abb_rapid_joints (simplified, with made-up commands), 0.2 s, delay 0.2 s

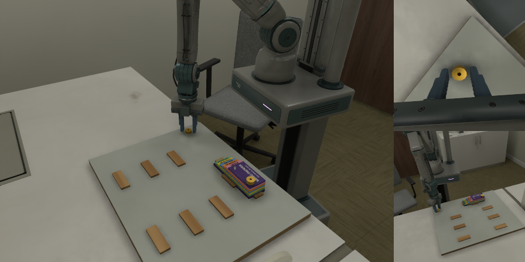R joints 9 42 8 133 -50 7 -7, 409 -7 37, 0 1 -100, -81 59 0, 35. Torso joints 549. Base. Camera 754 865 645, -33 -77 -55, -92 40 0
MoveAbsJ [9.1,42.5,8.5,133.3,-50.1,7.0,-6.8], v10, fine, tool0;
g_MoveTo 35.5;
Set_torso [549.3];
Set_base [0.0,0.0,0.0];

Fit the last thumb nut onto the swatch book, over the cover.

MoveAbsJ [8.3,43.0,7.6,133.2,-50.3,6.3,-6.5], v20, fine, tool0;
